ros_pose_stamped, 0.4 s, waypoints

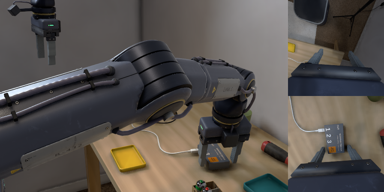R 656 29 24, 4 16 -99, 97 -26 0, 74. L 328 487 210, -8 -2 -100, -19 98 0, 85. Camera 210 -504 485, 38 84 -39, 91 -42 -1
right_pose: {position: {x: 0.6557, y: 0.0295, z: 0.0240}, orientation: {x: -0.792, y: -0.605, z: -0.066, w: 0.053}}
right_gripper: {position: 0.0740}
left_pose: {position: {x: 0.3281, y: 0.4872, z: 0.2099}, orientation: {x: 0.094, y: -0.995, z: 0.005, w: 0.038}}
left_gripper: {position: 0.0845}

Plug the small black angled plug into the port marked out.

right_pose: {position: {x: 0.6574, y: 0.0300, z: 0.0204}, orientation: {x: -0.794, y: -0.602, z: -0.067, w: 0.051}}
right_gripper: {position: 0.0287}
left_pose: {position: {x: 0.4307, y: 0.4231, z: 0.1678}, orientation: {x: 0.250, y: -0.962, z: 0.026, w: 0.102}}
left_gripper: {position: 0.0421}
